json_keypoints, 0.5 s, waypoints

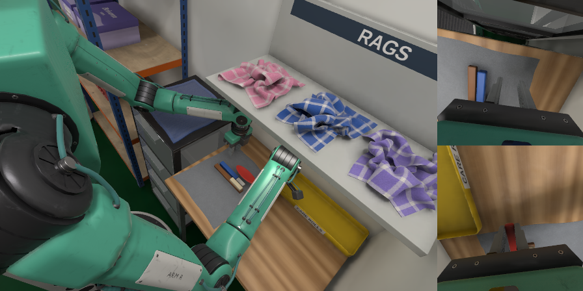R 596 -198 854, 1 0 -100, -98 -20 -1, 19. L 597 32 849, -1 0 -100, 98 20 -1, 32. Base. Camera 188 -430 1575, 38 54 -76, 87 -48 9
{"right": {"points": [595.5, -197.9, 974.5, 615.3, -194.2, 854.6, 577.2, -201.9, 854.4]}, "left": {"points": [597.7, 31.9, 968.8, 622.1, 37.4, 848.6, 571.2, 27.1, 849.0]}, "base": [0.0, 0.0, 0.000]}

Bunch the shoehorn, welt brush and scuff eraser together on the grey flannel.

{"right": {"points": [571.7, -153.3, 972.7, 582.1, -151.2, 852.7, 562.5, -155.1, 852.6]}, "left": {"points": [633.4, 74.1, 954.6, 658.4, 79.6, 834.5, 606.9, 69.3, 834.8]}, "base": [0.0, -0.1, 0.000]}
